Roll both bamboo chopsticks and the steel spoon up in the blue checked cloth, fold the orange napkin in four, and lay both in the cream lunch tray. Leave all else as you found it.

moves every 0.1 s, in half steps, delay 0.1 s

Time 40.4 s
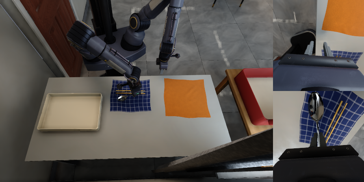C561 R500725375500600500460500592008e444612387 L548725424500600500499500400034e554598462

R496498499
R494500497
R496500499
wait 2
B499503496
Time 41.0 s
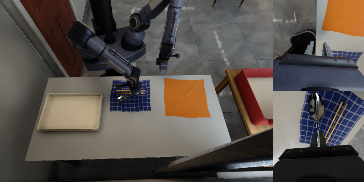C561 R499725375500600500460500592008e444612386 L548725424500600500499500400034e554598462

B496511485
B491524468
B487536452
B485546439
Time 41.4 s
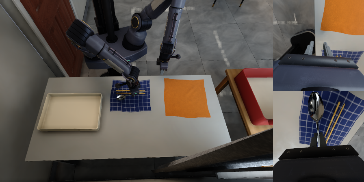C561 R497725376500600500466500594008e444612390 L549725423501600500493500400034e557598462

B484551432
B483554429
B483553430
B484549435
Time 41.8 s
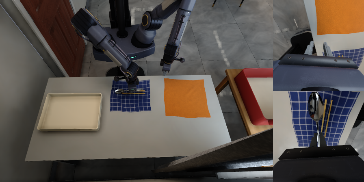C561 R495725384500600500485500599008e444612407 L555725419500600500474500403034e569598456

B487540446
B490530459
B494517476
hold
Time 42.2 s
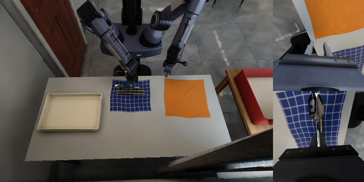C561 R495725390500600500499500600008e448612421 L558725416500600500461500408034e579598449

hold
hold
hold
hold
